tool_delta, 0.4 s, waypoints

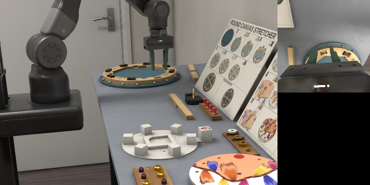R 63 406 1807, -1 100 0, -96 0 -29, 42. Base. Camera 488, -1 27 96, 100 5 0

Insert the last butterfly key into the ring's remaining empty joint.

R643468499500500513500 B500500500
